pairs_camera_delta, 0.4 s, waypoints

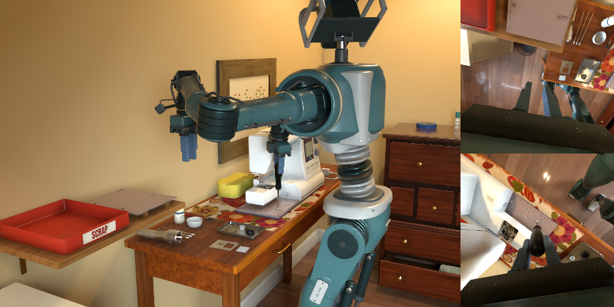R 182 55 1756, 3 89 46, 29 43 -85, 25. L -115 7 1325, 1 98 21, 51 -19 84, 23. Base. Camera 1382, -2 -98 -21

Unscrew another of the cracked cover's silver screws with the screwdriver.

R: position x=+0 y=-1 z=-1 rotation rx=+1.4 ry=+45.4 rz=+23.7 grip=-25 | L: position x=+0 y=+0 z=+0
